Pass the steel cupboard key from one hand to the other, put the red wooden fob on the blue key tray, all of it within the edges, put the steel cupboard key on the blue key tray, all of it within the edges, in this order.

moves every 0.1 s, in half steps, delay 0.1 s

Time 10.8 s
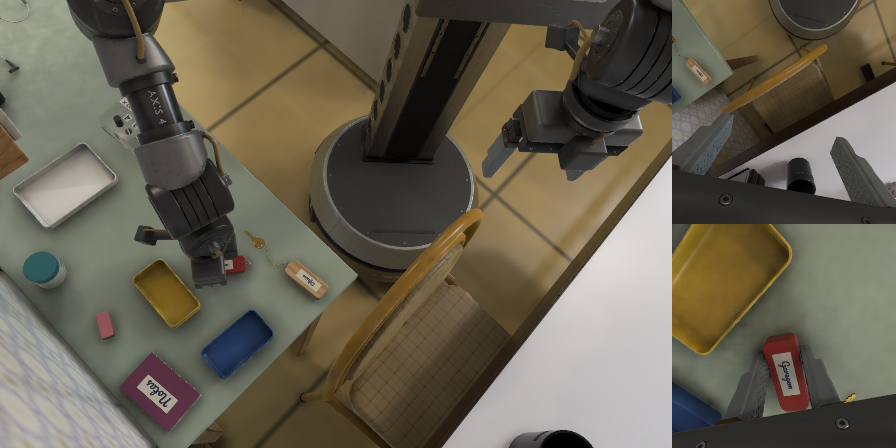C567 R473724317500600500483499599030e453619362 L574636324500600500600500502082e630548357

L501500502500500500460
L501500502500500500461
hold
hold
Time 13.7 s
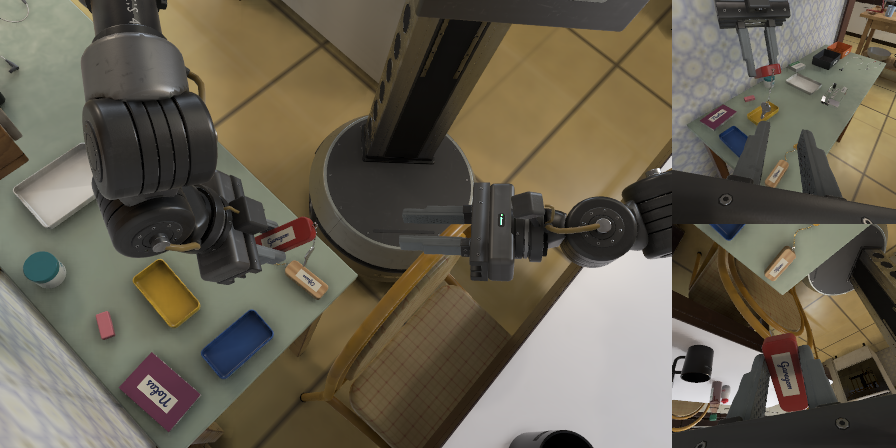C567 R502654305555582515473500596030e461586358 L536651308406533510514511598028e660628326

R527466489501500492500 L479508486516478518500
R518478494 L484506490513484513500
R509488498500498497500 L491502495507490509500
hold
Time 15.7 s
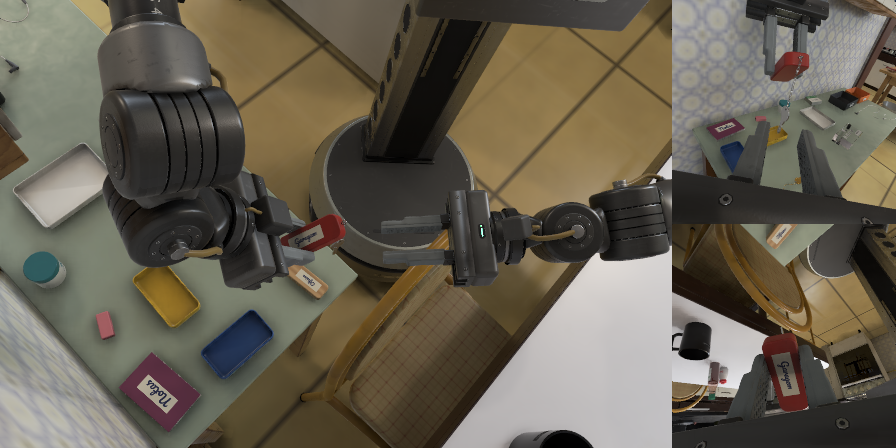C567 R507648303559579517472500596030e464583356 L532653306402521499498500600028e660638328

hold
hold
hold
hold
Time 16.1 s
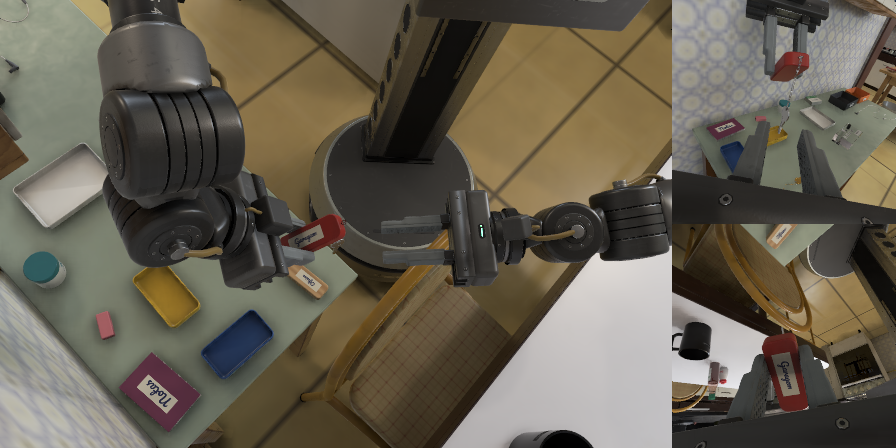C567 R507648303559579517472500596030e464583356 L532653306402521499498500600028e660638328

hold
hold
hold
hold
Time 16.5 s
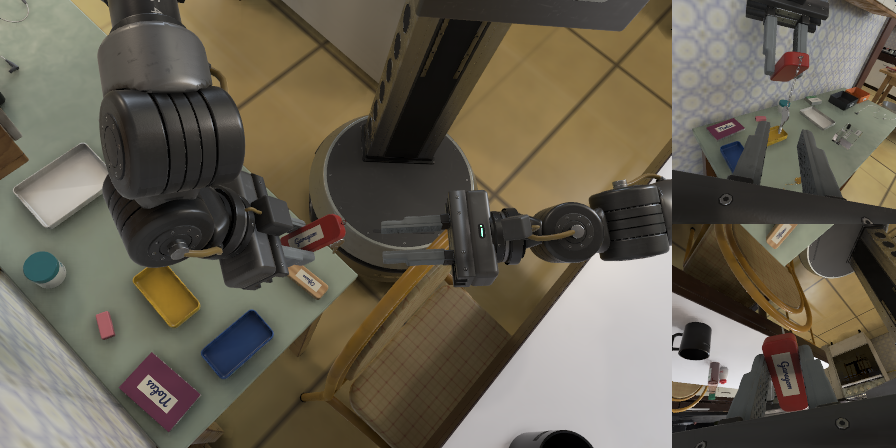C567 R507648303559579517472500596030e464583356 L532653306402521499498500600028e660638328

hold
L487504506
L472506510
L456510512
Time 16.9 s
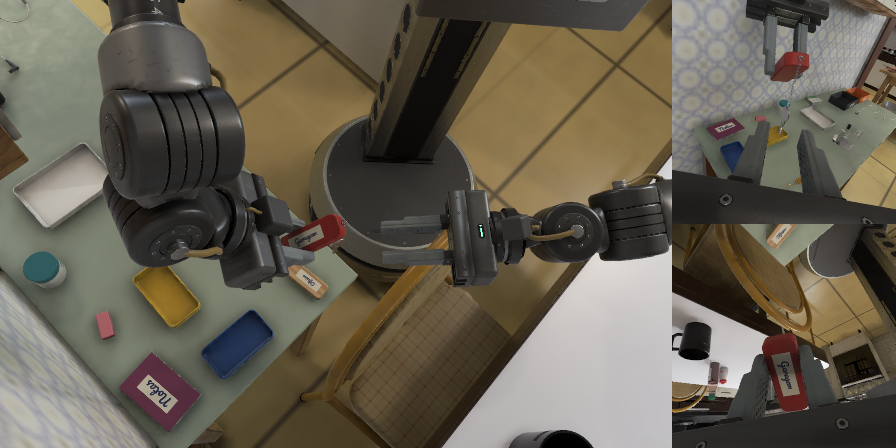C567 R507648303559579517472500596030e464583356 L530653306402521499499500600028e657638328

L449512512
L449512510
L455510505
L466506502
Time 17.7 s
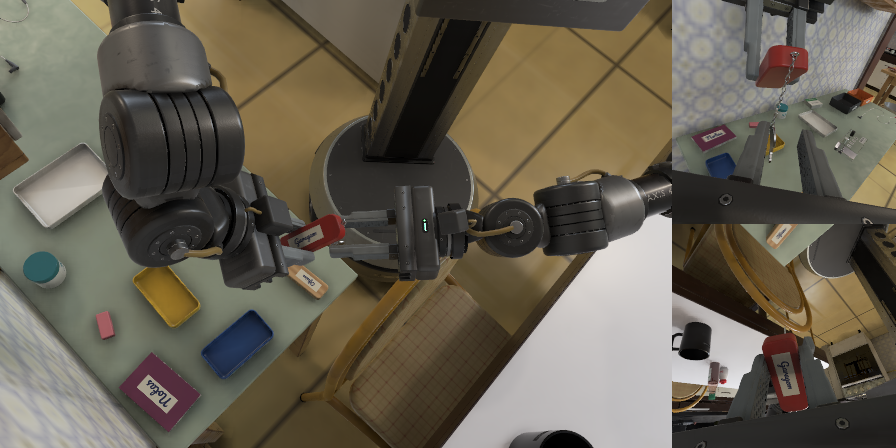C567 R507648303559579517472500596030e464583356 L516657308402521499499500600028e644640330

hold
hold
L500500500500500500472
hold
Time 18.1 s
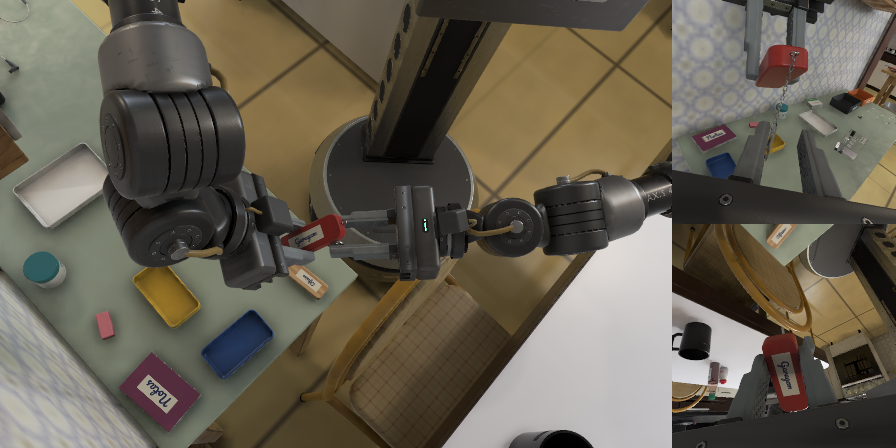C567 R507648303559579517472500596030e464583356 L516657308402521499498500600028e644640330

hold
hold
hold
hold
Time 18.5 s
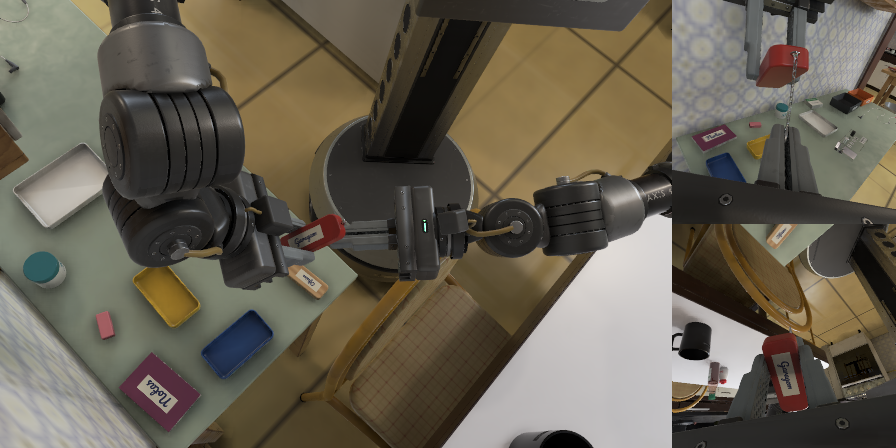C567 R507648303559579517472500596030e464583356 L516657308402521499498500600001e644640330

R500500500 L500498500503500500500
R493502501500502497500 L500496500516498500500
R488508501502502493500 L501492502531494501500
R482514504504502489500 L500488503551488500500
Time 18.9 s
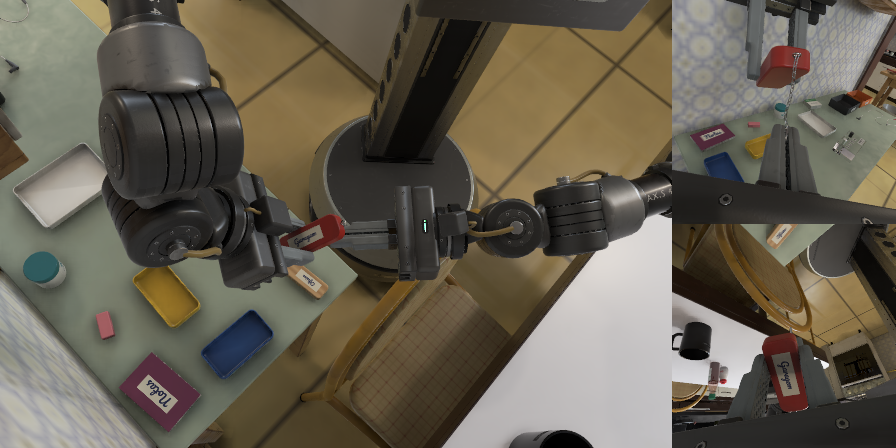C567 R506648303560578517473500596030e463584356 L516656308402520499497492600001e644640330

R482518504504500486500 L498484501570484501500
R482522504505500481500 L500480500588482502500
R485524504505500478500 L500476500601480502500
R489526506507500479500 L500476500605478501500
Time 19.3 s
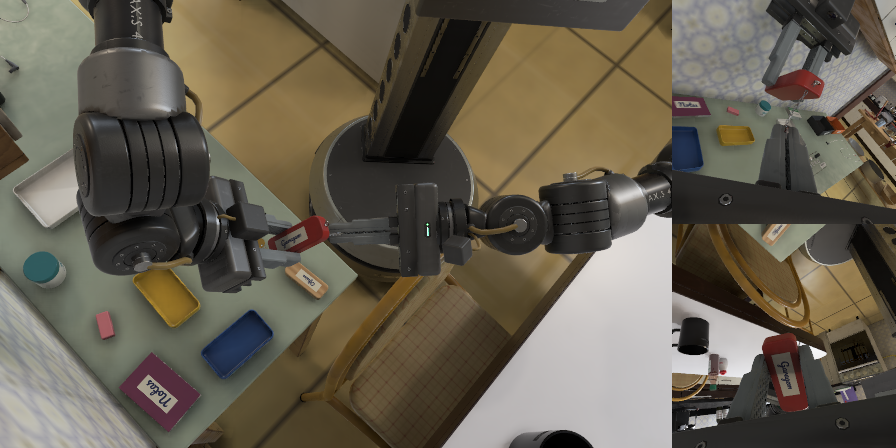C567 R502652303569570519473500596030e463589355 L516653308402520499487442580001e642645332

R495526507507500479500 L500474500605478501500
R501526507505500478500 L501474502605478501500
R505524506505500478500 L501476502605478501500
R512524506505500478500 L498474501606478503500
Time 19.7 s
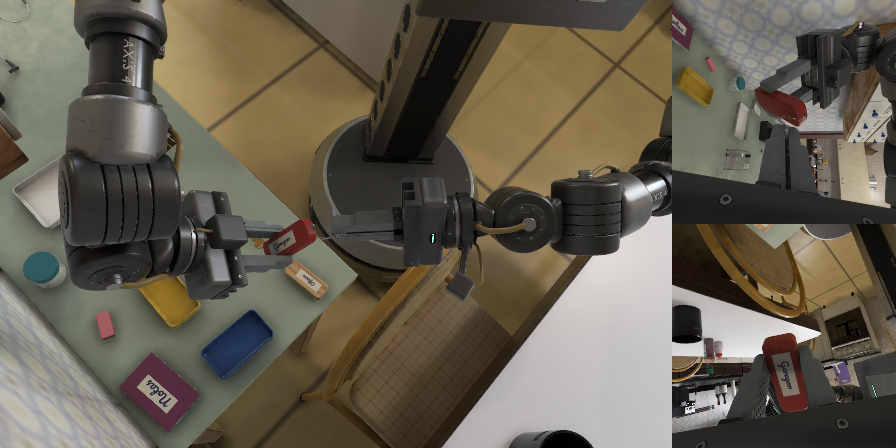C567 R502658305579557522473500596030e463595353 L516647308402521499479403515001e638650335

R518522506505500478500 L498474501606478503500
R523522507505500478500 L500474500605478501500
R528522506505502478500 L500474500605478501500
R533522507505502478500 L500474500606478503500
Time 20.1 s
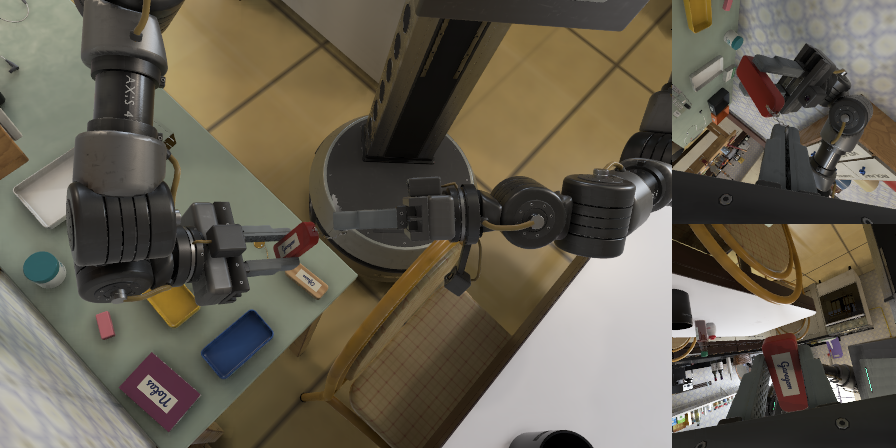C567 R506662306587543524473500596030e462605352 L516642308402521499484421441001e632653338

R536520507507500479500 L500478500602478501500e479500506
R538518506505500481500 L500478500592482501500e489490499
R535514503505500483500 L502482499575484502500e498488494
R528510503504500489500 L502486499554488501500e500492497
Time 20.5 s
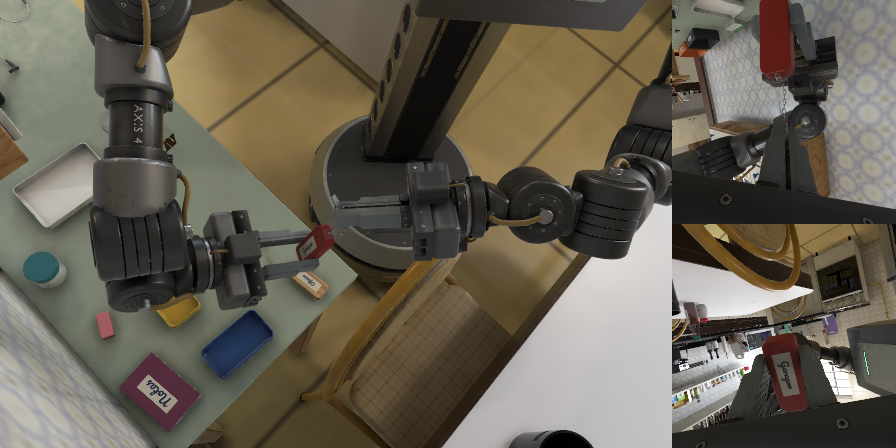C567 R512666307592530526473500596030e461613351 L515638308402521499495472404001e629652338

R520506502502500493500 L501492502534494501500e502492496
R510502503 L501494502516498500500
hold
L500500500500500500500
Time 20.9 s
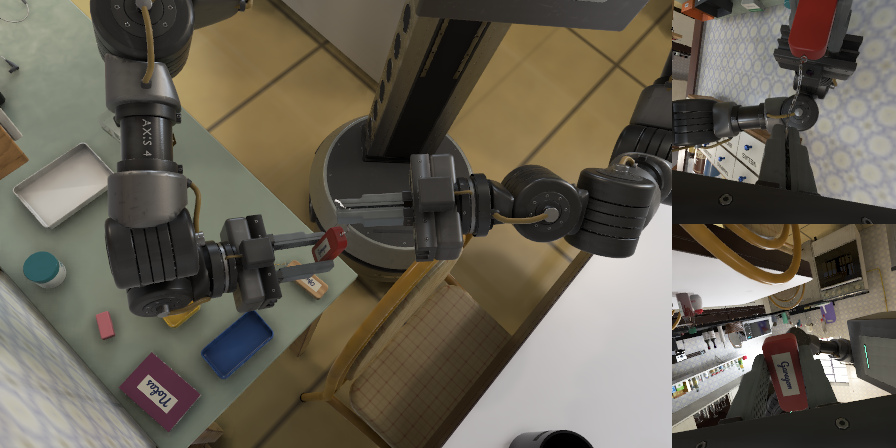C567 R516668307593524526473500596030e462618351 L516636308402521499501500400001e629651338

hold
hold
R500498500500500500511
hold
hold
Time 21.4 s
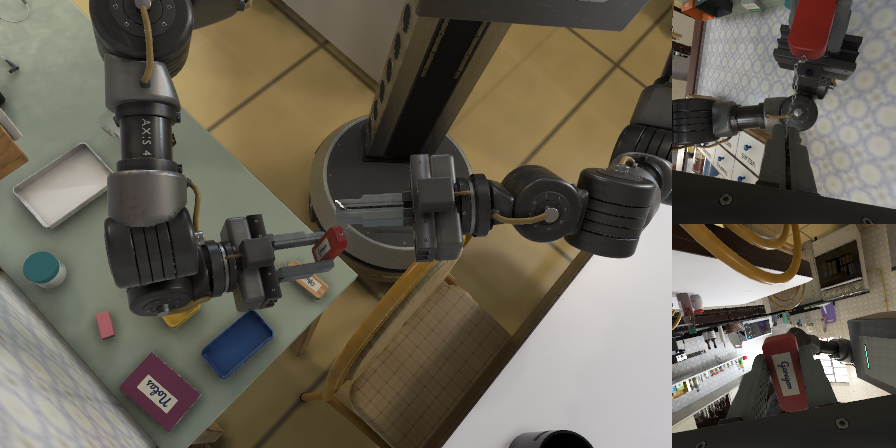C567 R516668307593524526473500596030e462617351 L515636308402521499501500400001e629651338

hold
hold
hold
R494496499
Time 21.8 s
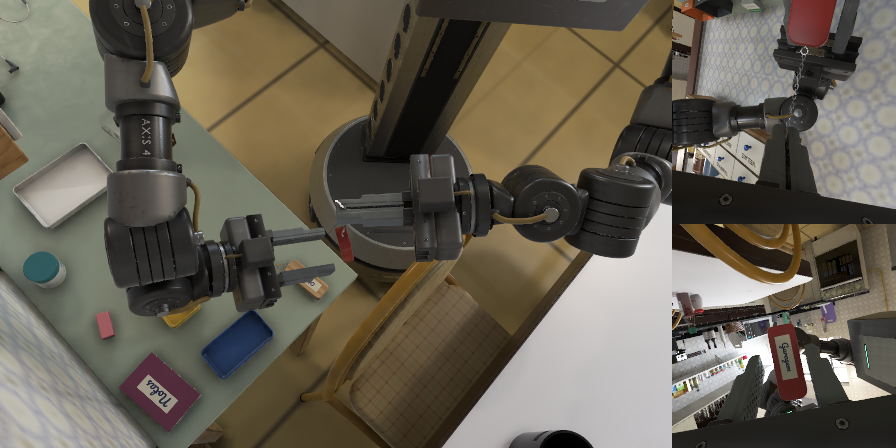C567 R516668307593524526473500596041e462617351 L515636308402521499501500400001e629651338

R483490495
R474478493499502506500 L501502502500500497500
R472466494498506517500 L501508502501500494500
R479454499496510534500 L498518501500500487500
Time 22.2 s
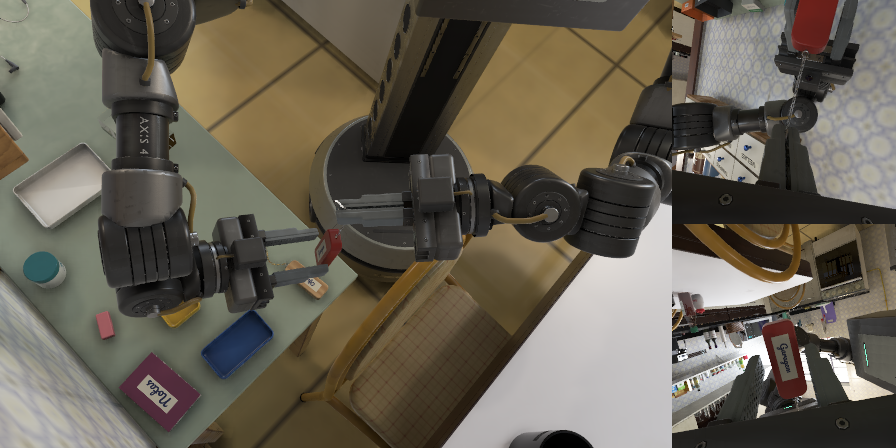C567 R512665306593527525474500597041e461612352 L516637308402522499501500400001e629650337

R488446504493516549500e445454566 L498528501501500479500
R493442508490518559500 L497536502502500473500
R496438508490520561500e466436557 L498544504501500469500
R499442506490520559500e487428538 L498546501500500467500
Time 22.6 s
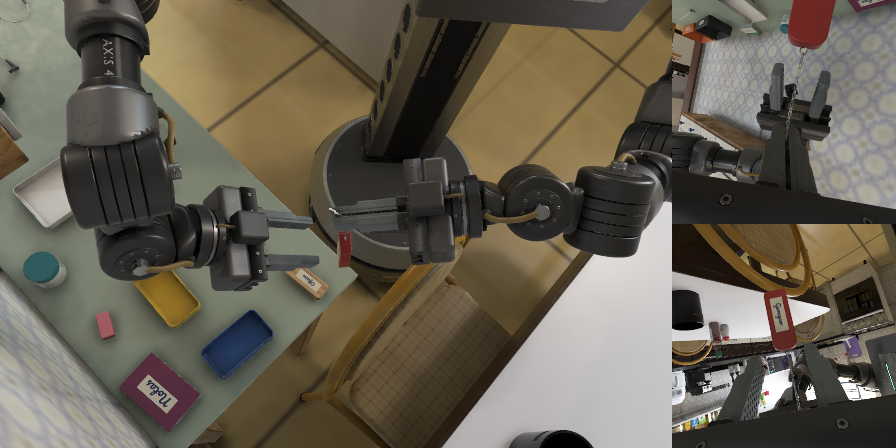C567 R510654307580559513486498599041e452601365 L515643309407537499501501400001e627643336

R501454504493518552500e500430523 L502542499501500469500
R505474503495512539500e506446511 L502532499500500474500
R511496504497508525500e507474499 L502524499501500482500
R514512502498504514500 L500516500500500490500e495480497
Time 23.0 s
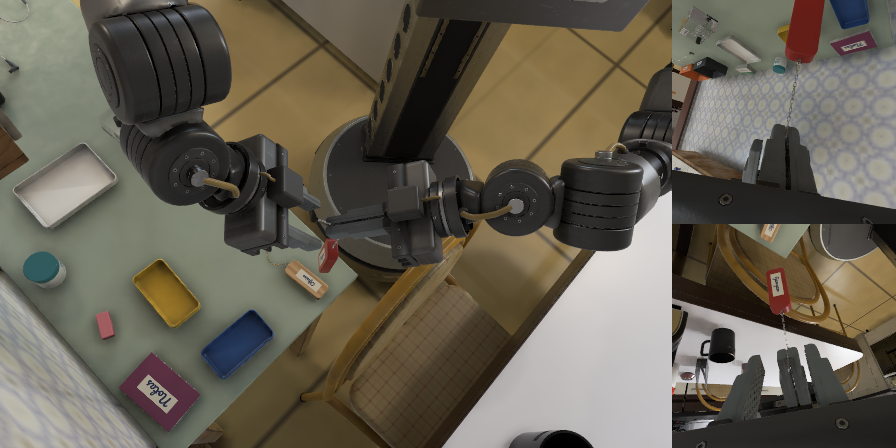C567 R511646308557582501498500600041e452591368 L515651308416554499501500400001e622635335

R513518500 L498506501499500496500
R510514500
hold
hold
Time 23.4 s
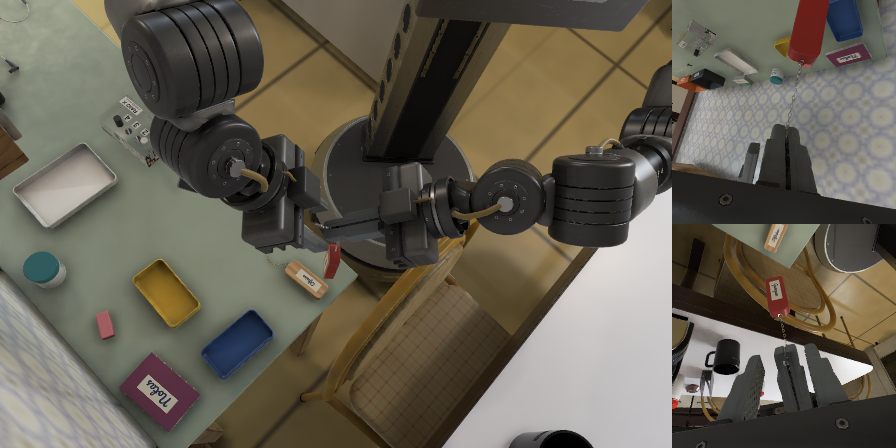C567 R513649308553585500499500600041e452591367 L515653308418557499501500400001e623634335

R501500502
L500500500
R500500500500500500460
hold
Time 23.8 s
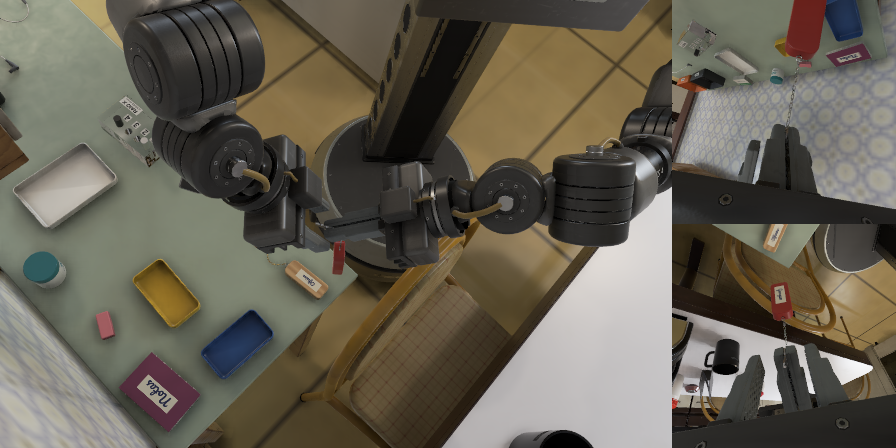C567 R513649308553585500499500600041e452592367 L515653308418557499501500400001e622634335

hold
hold
hold
hold
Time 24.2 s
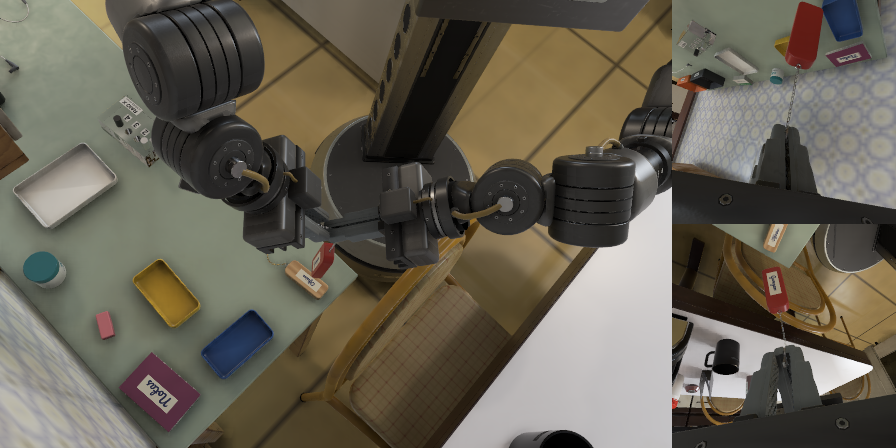C567 R513649308553585500499500600002e452592367 L515653308418557499501500400001e622634335

hold
hold
L501500502500500500539
hold
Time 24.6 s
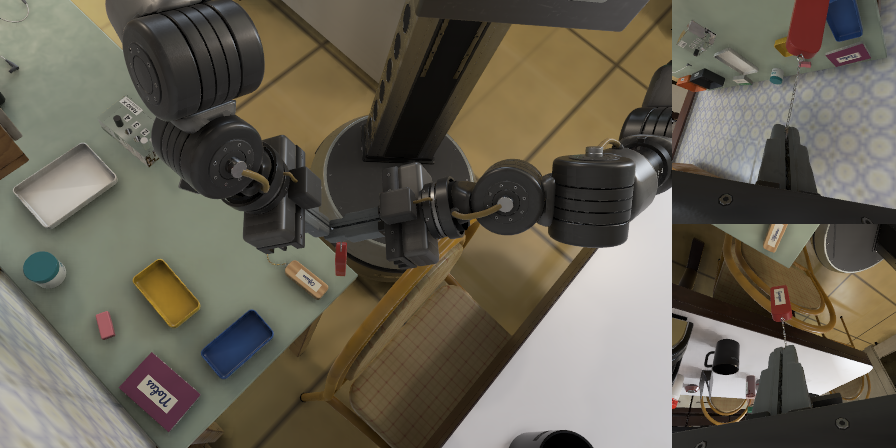C567 R513649308553585500499500600001e452592367 L515653308418557499501500400001e622634335

hold
hold
hold
hold
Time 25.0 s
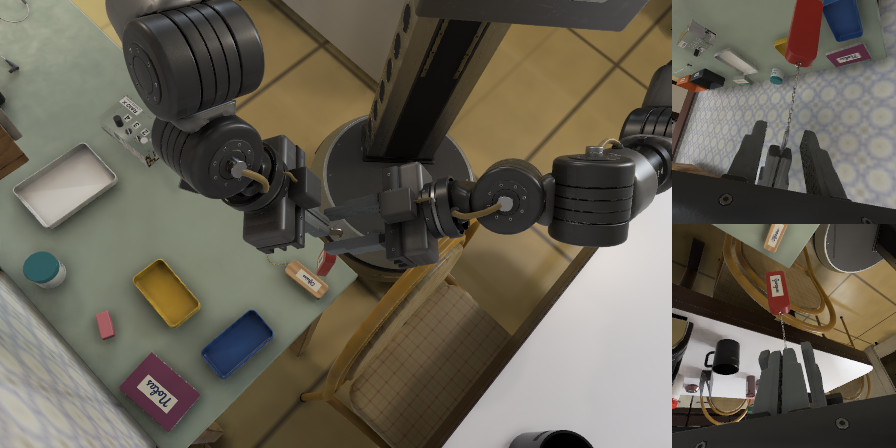C567 R513649308553585500499500600001e452592367 L515653308418557499501500400040e623634335

L503498500
R498502497498498501500 L510496500
R492504493497494502500 L523492500
R486508488494490502500 L541486501e540498483
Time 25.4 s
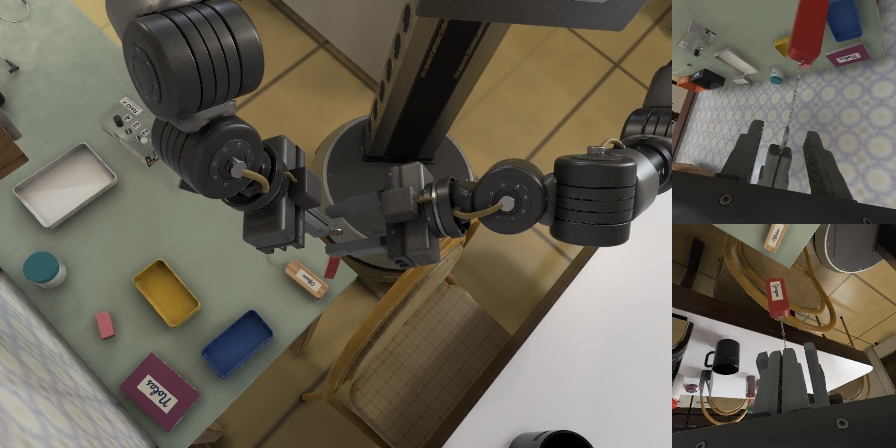C567 R512649308553585500498501600001e453591366 L516652308418557499501500400040e624635334

R478510482490486503500 L558482500e557496478
R466516473487478506500 L572476501e571490474
R454522465481472508500 L581474502e581492477
R445526457476466509500 L588474502
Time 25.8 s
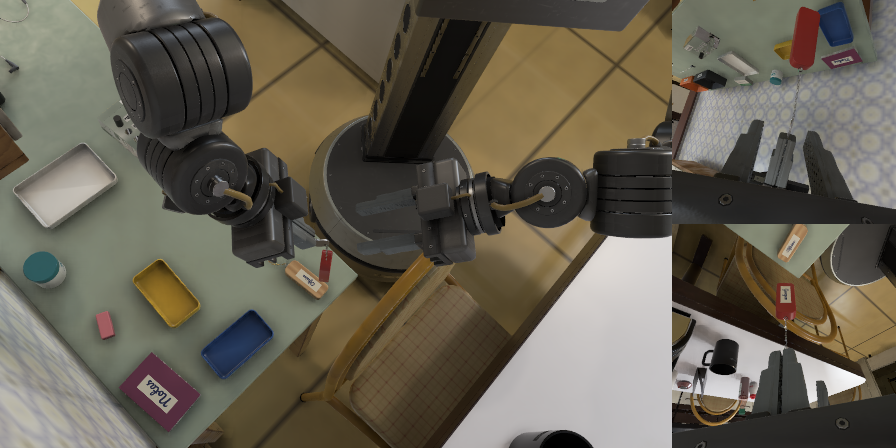C567 R506652303550586500485509598001e455590364 L528648308418557499501500400040e639634329

R438530454475462510500 L585474501
R433536451475460510500 L575476502e573488489
R431540448475462510500 L562480502e565478489
R432540449475464510500 L550484502e552478492
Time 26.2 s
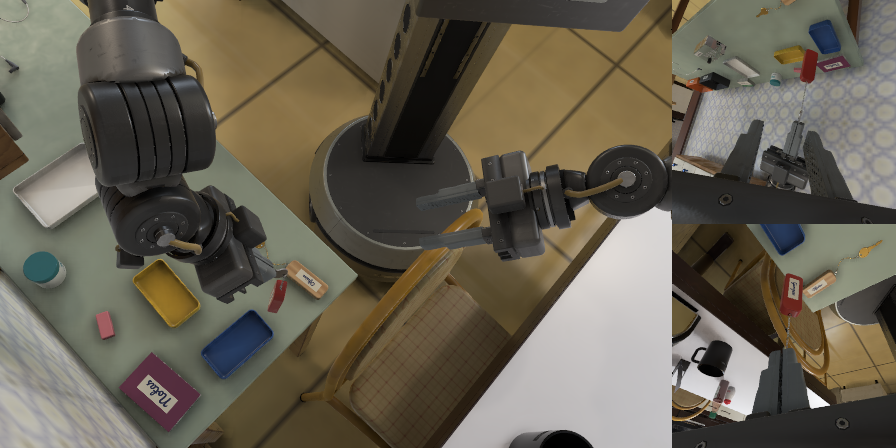C567 R495658295546589498462522590001e459590359 L543644309418557499502500400040e650633327

R436540454478468507500 L534490501e535484496
R446538461484476505500 L516494500
R453536466487482506500
R466530476491488505500
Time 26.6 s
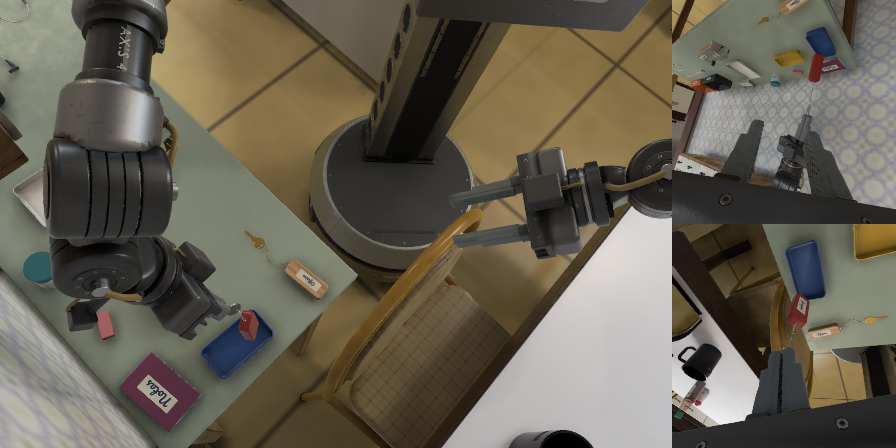C567 R481667284542590495440532573001e466592350 L551641309418557499501500400040e659630326

R475522484495494504500
R486514488
R491508492498500501500
R496504498
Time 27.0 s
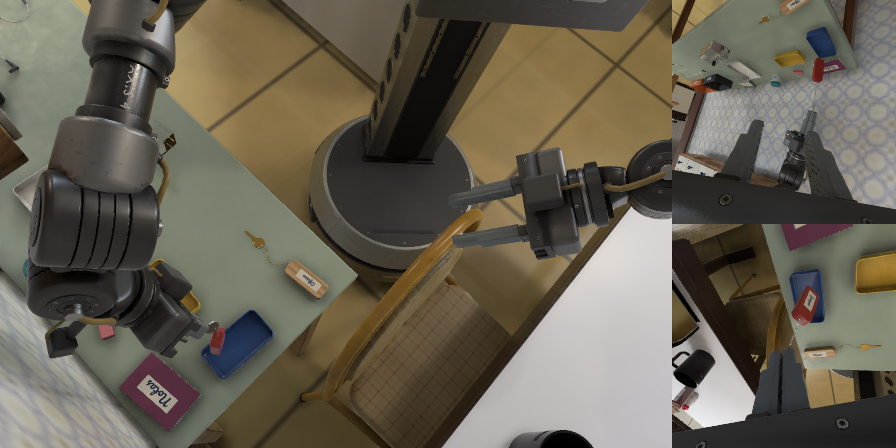C567 R476671281541591494436534569001e469595347 L551641309418557499501500400040e659630326

hold
R500500500
hold
hold
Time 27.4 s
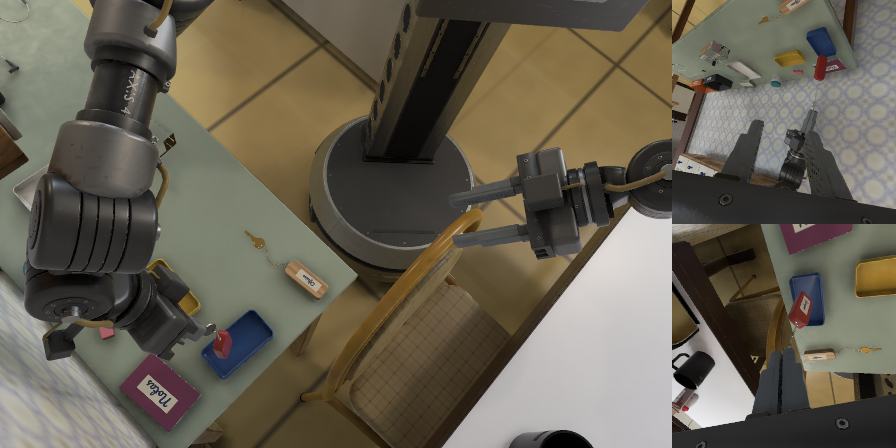C567 R475672281541591493436534569001e469595347 L551641309418557499501500400040e659630326

hold
hold
hold
hold
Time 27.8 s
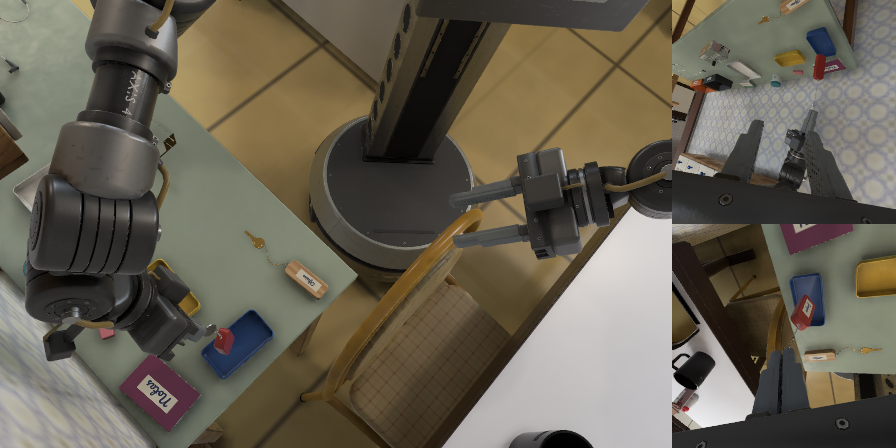C567 R476672281541591493436534569001e469595347 L551641309418557499501500400040e659630326

R499512498
R495524497
R491538495500500497500
R488542494
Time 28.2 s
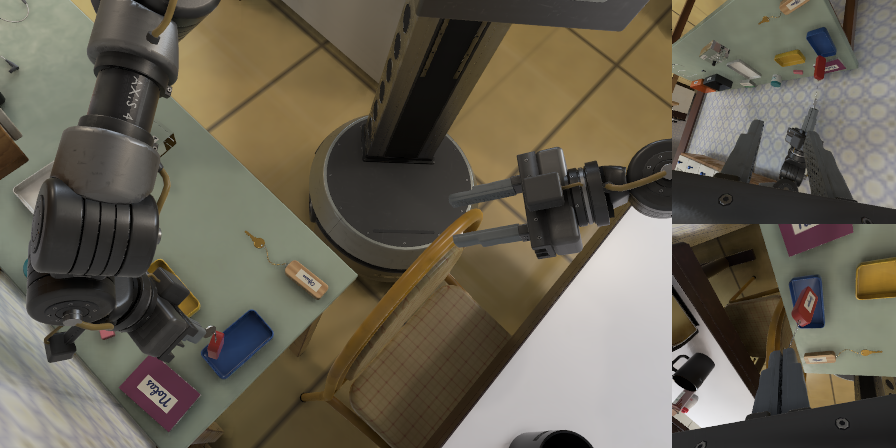C567 R475675280541591493436534569001e470598345 L551641309418557499501500400040e659630326

R498536497
R513524497
R533514500
R547508501
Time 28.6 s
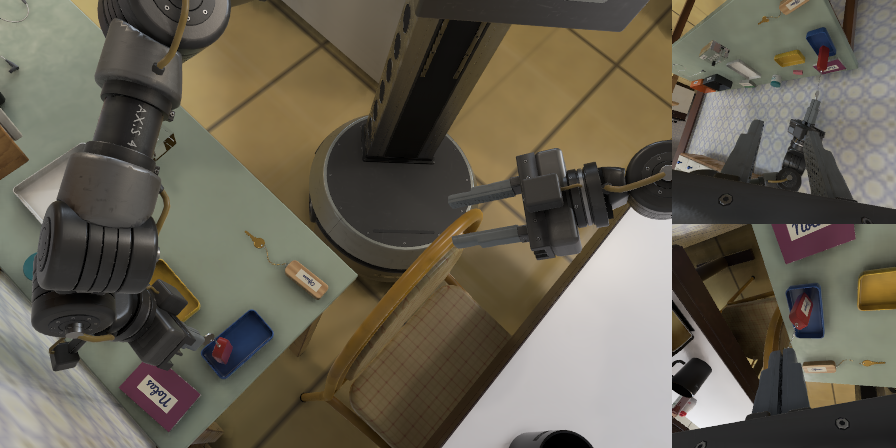C567 R476682279542591493437534569001e470602345 L551641309418557499501500400040e659630326

R550506502
R545510502
R535510508
R526508517
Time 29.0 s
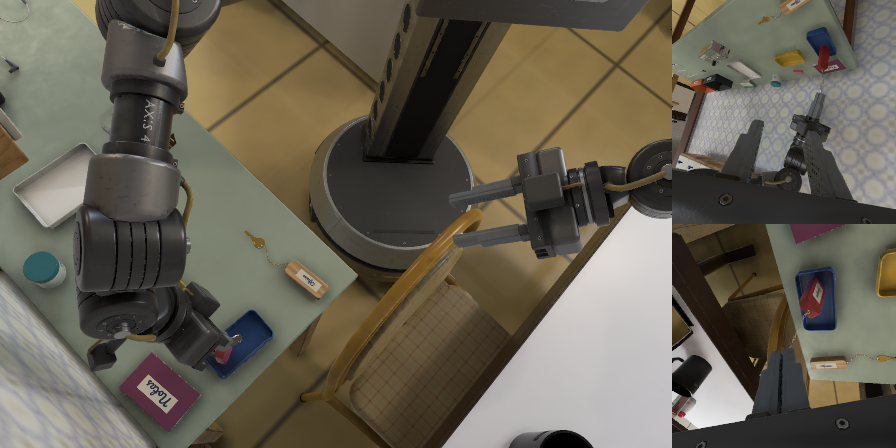C567 R485684280542591493437534569001e468603347 L551641309418557499501500400040e659630326

R511506530
R498508540
R488516540
R486524534
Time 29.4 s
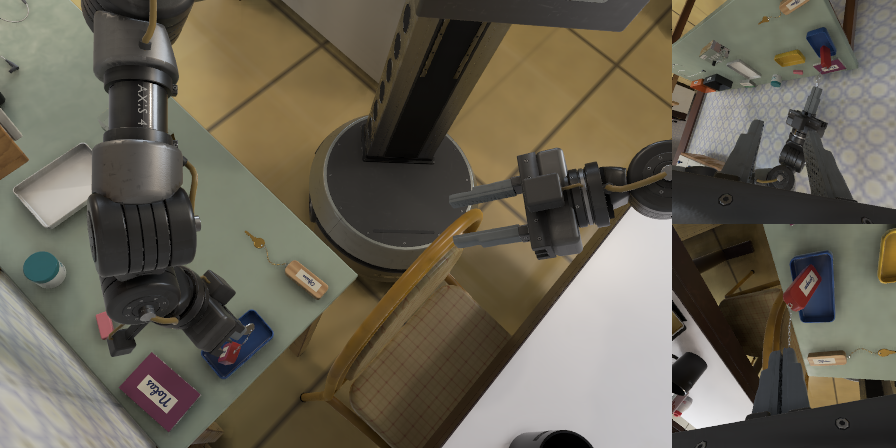C567 R487686286542591493437534569001e461604353 L551641309418557499501500400040e659630326

R483538521
R483546508
R482554494
R482556486
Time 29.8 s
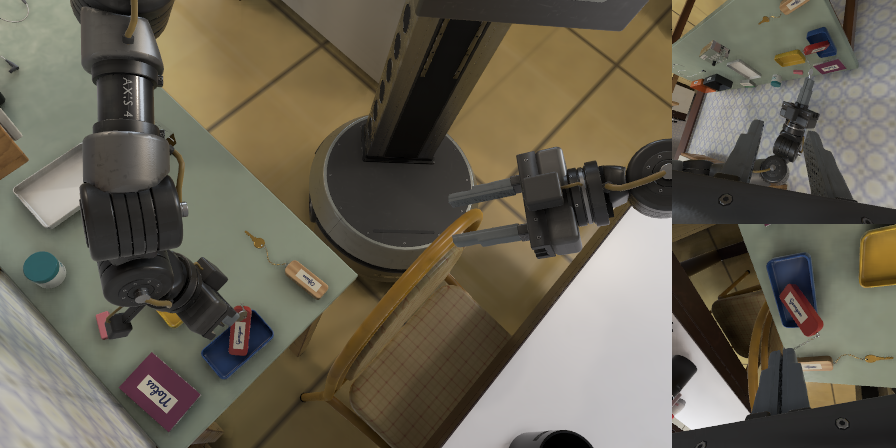C567 R483694289542591493437534569001e459609354 L551641309418557499501500400040e659630326

R480554481
R478548479
R482536481
R487524487
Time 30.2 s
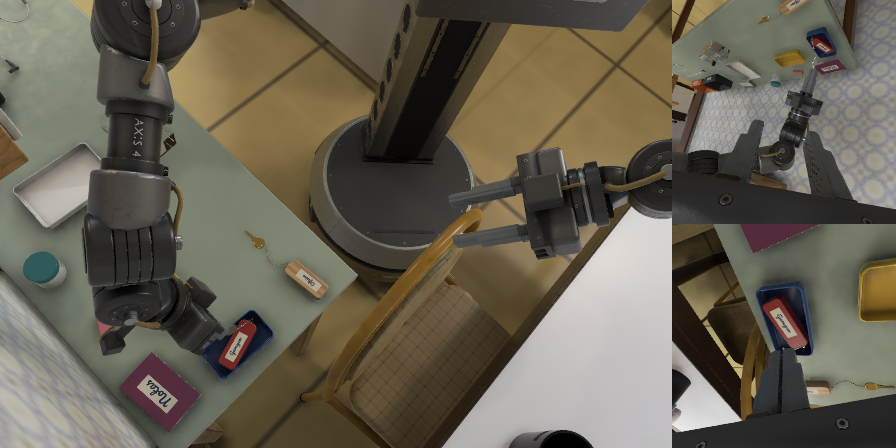C567 R479705285542590494437534569001e465616348 L551641309418557499501500400040e659630326

R492512493
hold
hold
hold
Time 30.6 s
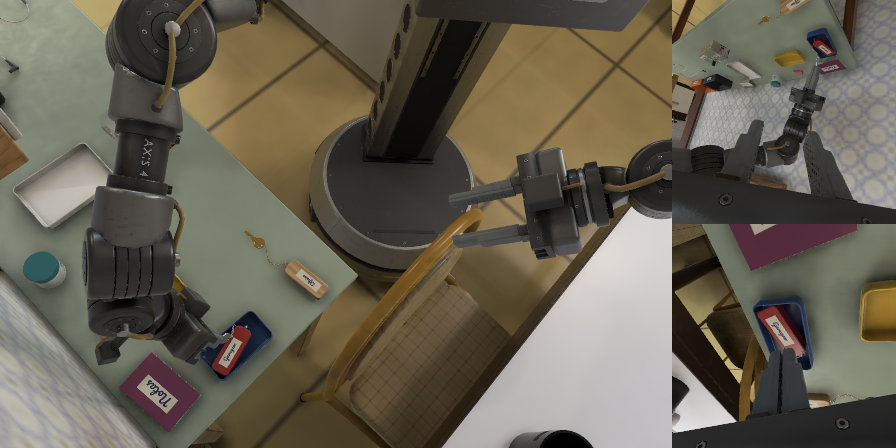C567 R478707284542591493437534569001e466617347 L551641309418557499501500400040e659630326

hold
hold
hold
hold
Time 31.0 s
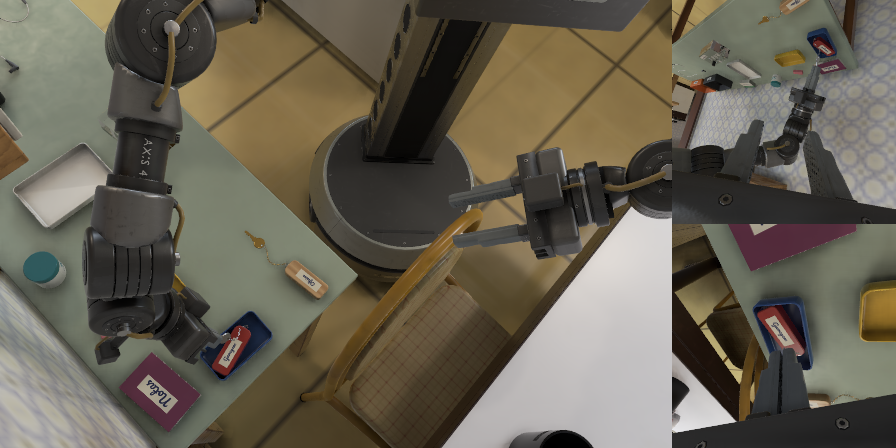C567 R478707284542591493437534569001e466617347 L551641309418557499501500400040e659630326

hold
hold
hold
hold
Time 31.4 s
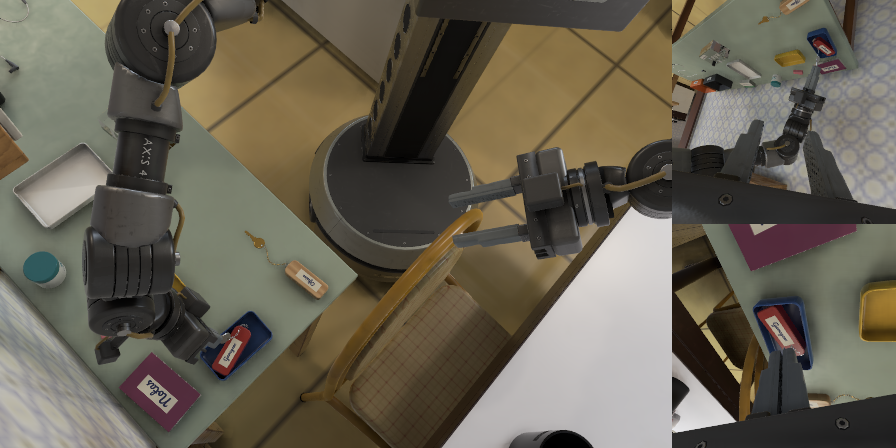C567 R478707284542591493437534569001e466617347 L551641309418557499501500400040e659630326

hold
hold
hold
R511502501
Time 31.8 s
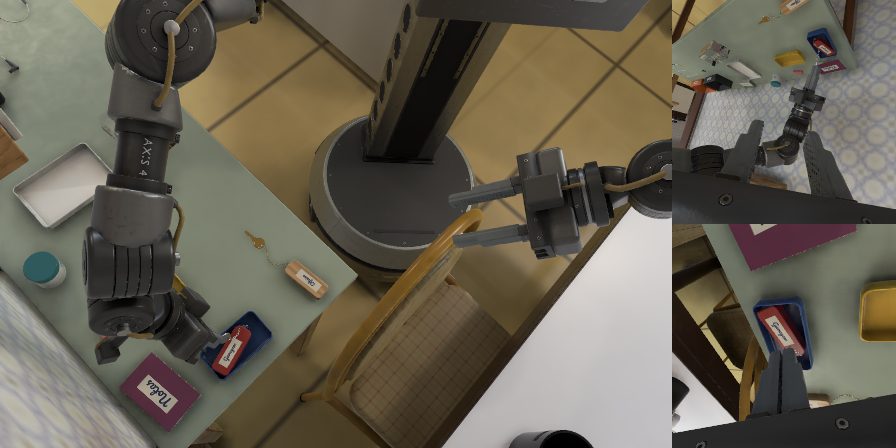C567 R478707284542591493437534569001e466617347 L551641309418557499501500400040e659630326

R522506503
R535510506
R542512508
R549512507
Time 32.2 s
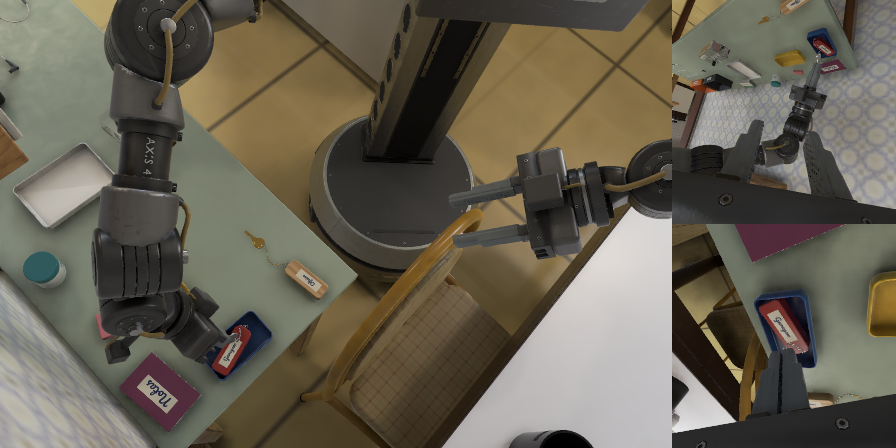C567 R483709285542591493437534569001e465618348 L551641309418557499501500400040e659630326

R546514507498500501500
R538516506
R528518503
R515522503
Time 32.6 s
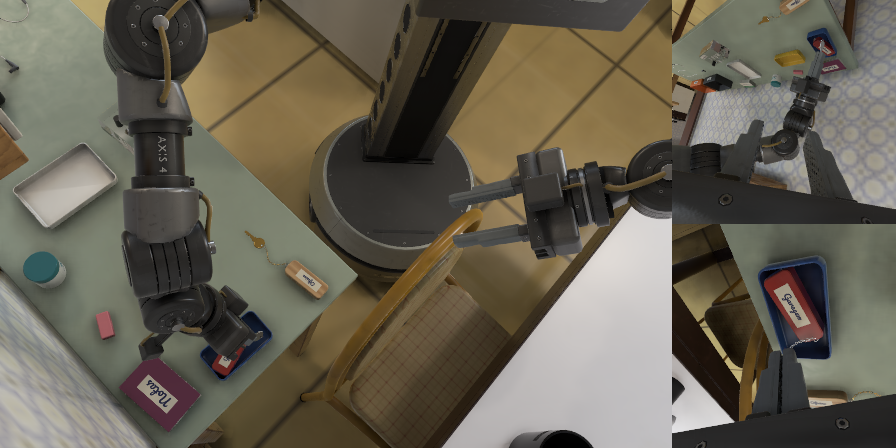C567 R492712286541591493436534569001e465620349 L551641309418557499501500400040e659630326

R507524502
R501520502
R500516500
hold
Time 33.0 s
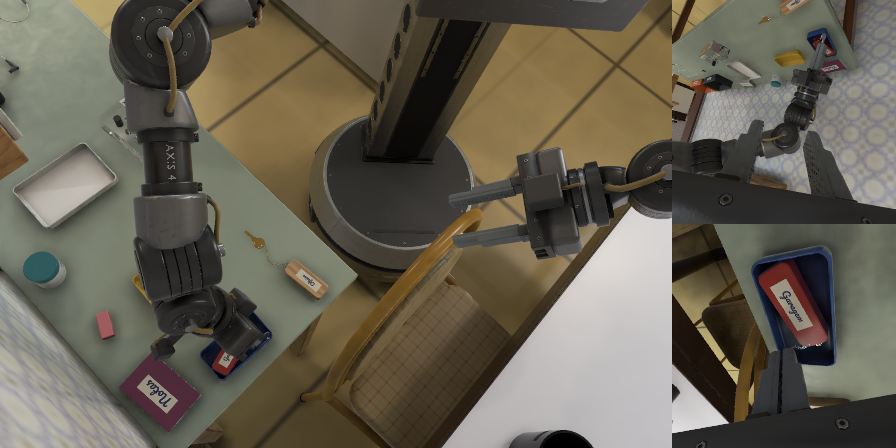C567 R493717286541591493436534569001e465623348 L551641309418557499501500400040e659630326

hold
hold
hold
R500500500501500502512
hold
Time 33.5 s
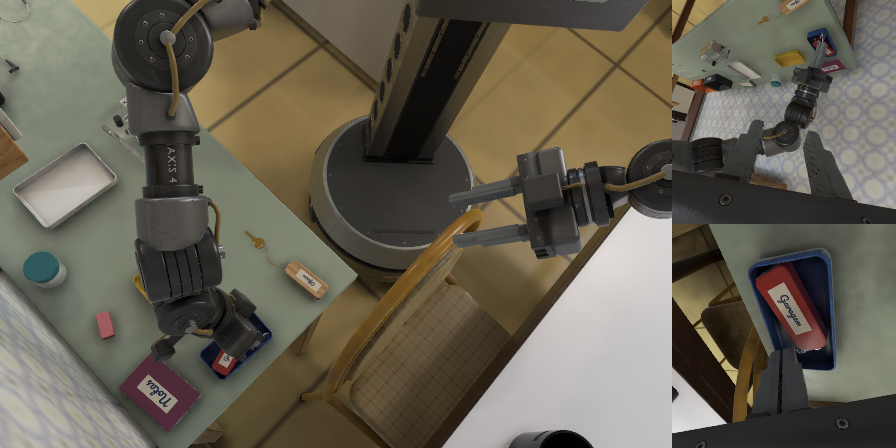C567 R493717286541591493436534569001e466623348 L551641309418557499501500400040e659630326

hold
hold
R500498500
R497490502
